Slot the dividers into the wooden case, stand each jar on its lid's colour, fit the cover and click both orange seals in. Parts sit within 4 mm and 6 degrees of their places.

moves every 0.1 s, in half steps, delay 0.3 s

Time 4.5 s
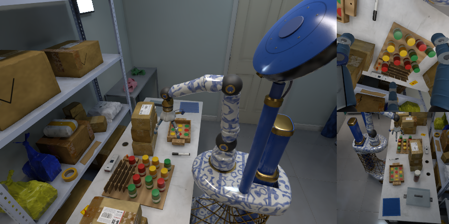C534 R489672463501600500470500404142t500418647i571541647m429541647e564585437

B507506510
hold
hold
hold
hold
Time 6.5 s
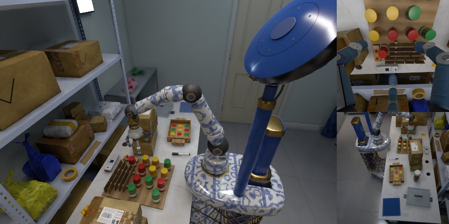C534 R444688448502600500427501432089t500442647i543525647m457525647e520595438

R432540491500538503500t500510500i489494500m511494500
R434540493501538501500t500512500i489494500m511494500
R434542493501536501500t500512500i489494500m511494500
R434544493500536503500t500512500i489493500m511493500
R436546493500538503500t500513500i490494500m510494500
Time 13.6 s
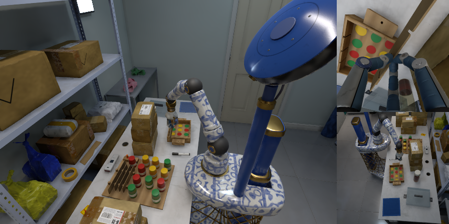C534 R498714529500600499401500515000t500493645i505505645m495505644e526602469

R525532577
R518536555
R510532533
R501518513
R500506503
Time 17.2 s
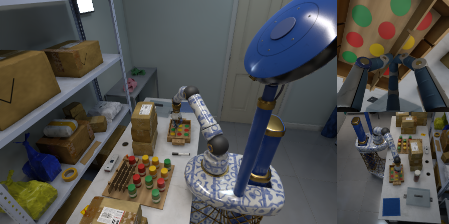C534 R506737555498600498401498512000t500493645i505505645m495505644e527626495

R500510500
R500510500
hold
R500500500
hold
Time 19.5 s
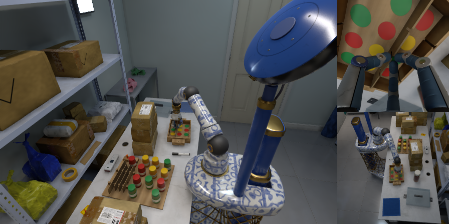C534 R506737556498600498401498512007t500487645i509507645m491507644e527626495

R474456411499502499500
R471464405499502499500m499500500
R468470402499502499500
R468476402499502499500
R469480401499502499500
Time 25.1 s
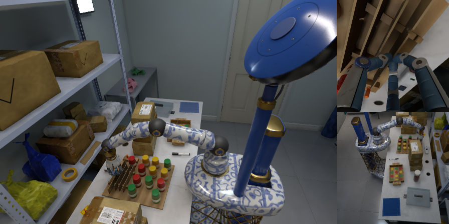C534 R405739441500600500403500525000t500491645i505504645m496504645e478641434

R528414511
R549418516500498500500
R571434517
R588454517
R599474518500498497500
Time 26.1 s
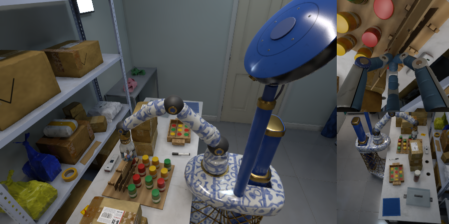C534 R432712447499600500403499523000t500492645i505504645m496504645e501607436

R592504547500498497500
R583504561
R576504574501498499500
R569504581501496499500
R565504585
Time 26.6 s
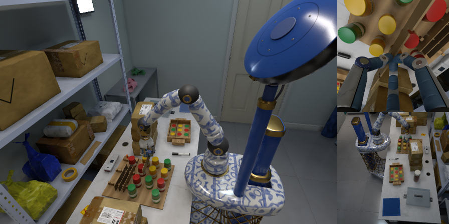C534 R460713456499600500402499521000t500492645i505504645m496504645e518595438

R560504587
R557502589501498499500
R553502591
R552502592500498500500
R552502592
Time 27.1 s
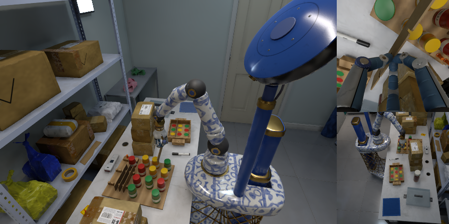C534 R479714478499600500402499519000t500492645i505504645m496504645e526593446

R550500594501498499500
R550502594
R549502592501498499500
R550502591
R550502591501498499500
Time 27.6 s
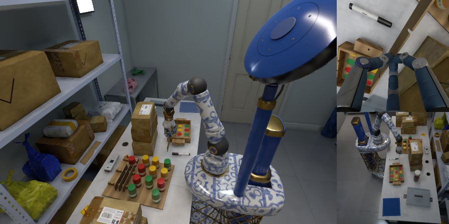C534 R493714503499600500401500517000t500492645i505504645m496504645e529595457

R550504594
R550508594503498500500
R549512592
R546520587501498501500
R541530578500498500500
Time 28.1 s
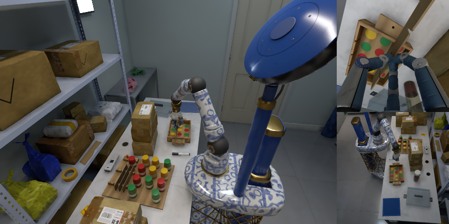C534 R507715529500600499401500515000t500492645i505504645m496504645e531601471

R532534561
R520534540
R510524521
R504512507
hold
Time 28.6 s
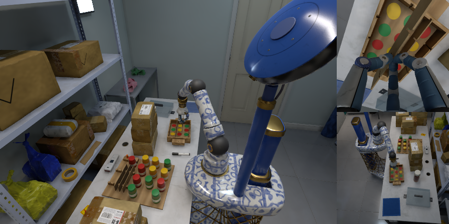C534 R519722551500600499401500513000t500492645i505504645m496504645e534612487

hold
hold
R497498500499500501500
R497498500496500504500
R500502500496500504500
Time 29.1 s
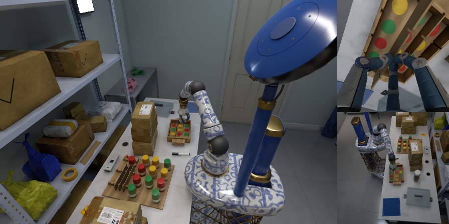C534 R521725554500600500401500513000t500492645i505504645m496504645e534615489

R500506500
R499510499
R500512500
R500510500
R500510500
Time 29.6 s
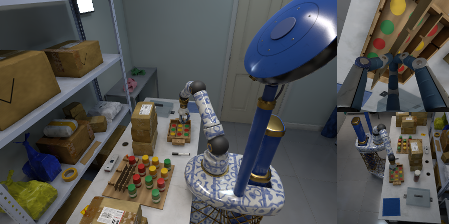C534 R520726554498600497401498513000t500492645i505504645m496504645e536616490

R500510500
R500508503
R500504506
R501504504501502501500
R500504500503502500500
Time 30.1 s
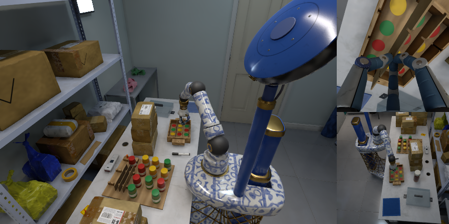C534 R520729554498600497401498513000t500492645i505504645m496504645e535617491

R499506499506500500500
R500508497506500500500
R500508497
R499510499501500499500
R499512499
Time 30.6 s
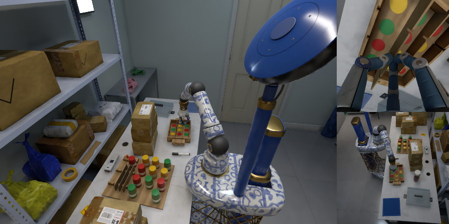C534 R520730554497600500401497514000t500492645i505504645m496504645e535617492

R501512499
R501510499
R500510500
R499510499
R500510500
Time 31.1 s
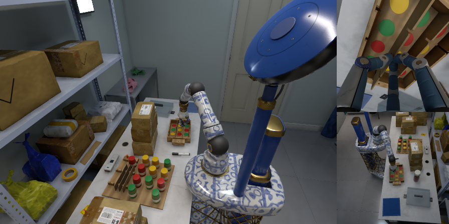C534 R520733554498600501401498514000t500492645i505504645m496504645e534618492

R500510500
R500512500
R499512499
R500510500e493506501
R500510500
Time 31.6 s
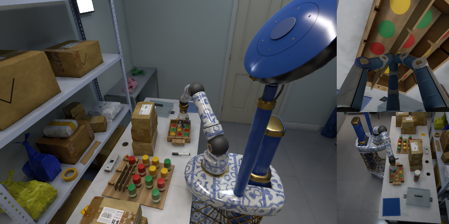C534 R520736554498600501401498514000t500492645i505504645m496504645e534620493

R500510500
R500510500
R500510500
hold
R500500500
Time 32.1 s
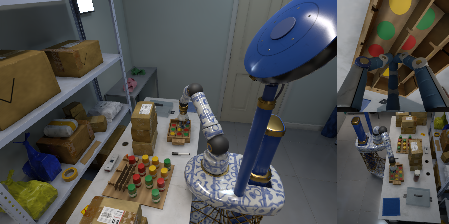C534 R520739554498600501401498514000t500492645i505504645m496504645e533622494

hold
hold
hold
hold
hold
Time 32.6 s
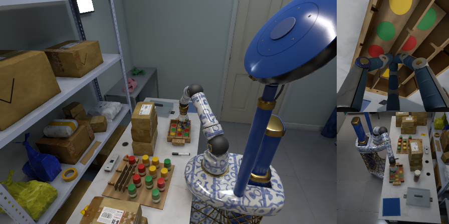C534 R520740554498600501401498514000t500492645i505504645m496504645e533622494

Rt500518489i477486482m522486481
Rt500499500i499500500m501500500
Ri501500500m499500500
Rt500499500i501501500m499500500
Rt500499499i501500499m499500499
Rt500498499i501501499m498501499
Rt500498499i502501499
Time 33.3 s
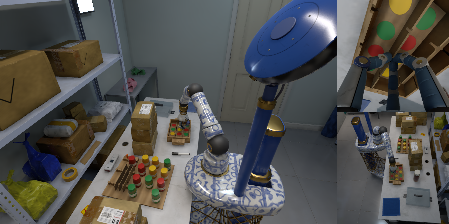C534 R520740554498600501401498514002t500489646i507505646m494505646e533622494

Rt500498500
R500488500t500499500
R500470500t500500501i503501501m496501501
R496454490t500499501m495501501
R489444474i503501502
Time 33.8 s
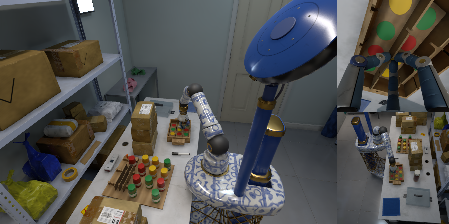C534 R520740554498600501401498514007t500487645i509506645m492506645e533622494

R476446453t500498501
R464458432500502500500
R458470418i501500500
R454480411497502500500
R452488409
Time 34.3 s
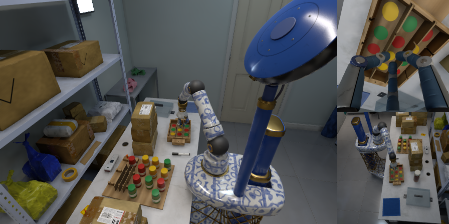C534 R516727546498600502401498514013t500485646i512508646m487507646e533613487

R452492409499502499500
R452494406499502499500
R452496409497502500500
R452496409497502500500
R452498409
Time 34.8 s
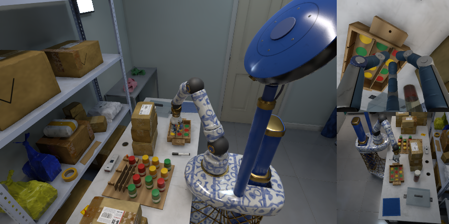C534 R503723521498600502401498516014t500485646i513508646m487507646e529602471

R451498408499502499500
R450496409
R448496411499502501500
R447496412499502501500
R443498416497502500500
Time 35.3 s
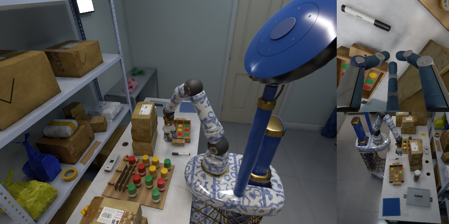C534 R490722496499600501402499518014t500485646i513508646m487507646e525597457

R435498420
R428496427
R420496436500502500500
R414496442
R411496447499502501500
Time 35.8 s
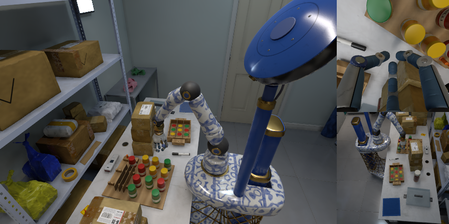C534 R474721473499600501402499520014t500485646i513508646m487507646e520596446

R410498451499502501500
R408498453499502501500
R407498454499502501500
R408500456499502501500
R408504456
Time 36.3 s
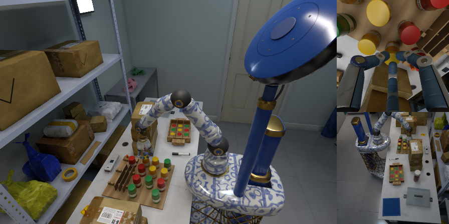C534 R450720458500600501402500522014t500485646i513508646m487507646e508602439

R407508454499502501500
R413516457
R421526463
R439532473501502501500
R461534483
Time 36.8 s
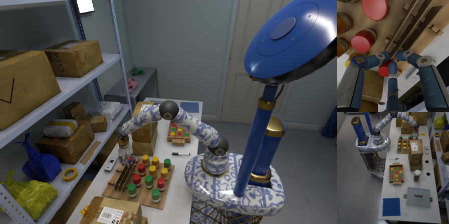C534 R424721445500600500403500524014t500485646i513508646m487507646e494615434

R480526491
hold
R500502500499500501500
hold
hold
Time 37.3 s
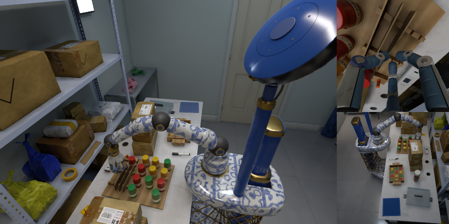C534 R412729439500600501403500525014t500485646i513508646m487507646e483629431

R500516500
R500534500
R500538500
R500532500
R501526501
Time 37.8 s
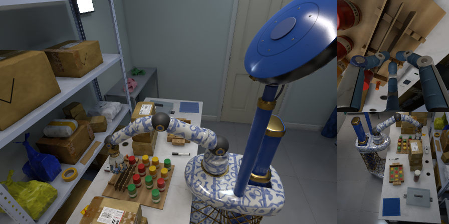C534 R412732439500600500403500525014t500485646i513508646m487507646e483630431

R501518501
R500508500
hold
hold
hold
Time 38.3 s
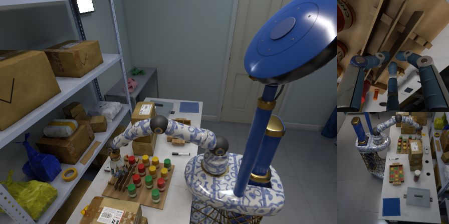C534 R412739439500600500403500525014t500485646i513508646m487507646e481634431

Rt500504500i496498500m504498500
hold
Rt500505500i496498500
Rt500505500i496498500m504498500
Rt500499500i496497500m504497500
Rt500499500i495497500m499500500
Ri495496499m499500499
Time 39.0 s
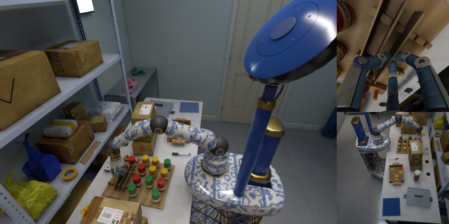C534 R412739439500600500403500525007t500488647i510506647m490506646e481634431

Rt500516492i483490488m517490488
Rt500529481i469482470m533481471
Rt500537470i462477453m540477455
R500488500t500535471
R500468500t500534472i463478455m538478457
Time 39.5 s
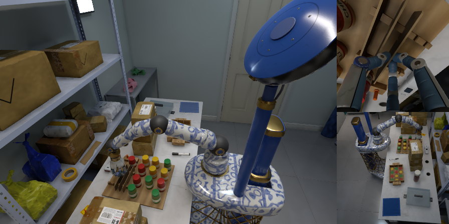C534 R412739439500600500403500525001t500489647i505504647m492504646e481634431

R506446497500504500500t500534473
R513430487500510500500
R533426485500514500500
R559434489500518500500
R579448506500522500500
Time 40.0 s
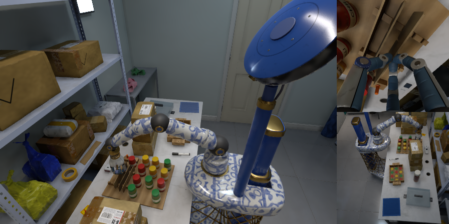C534 R412733439500600500404500526000t500491645i504504646m495504644e483630431

R590462526500524497500e562430495
R595474542500524497500
R594484553499524499500
R593490560499524499500
R590494563500524497500
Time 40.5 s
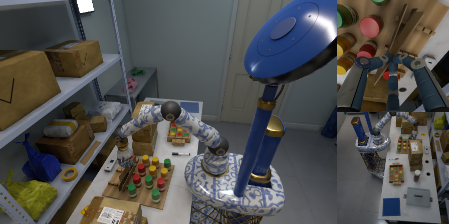C534 R429717439499600500410499543000t500491645i504504646m495504644e497610428

R589498567500524497500
R589500567500524497500
R587502568501524499500
R584502571501524499500
R579502577500524497500
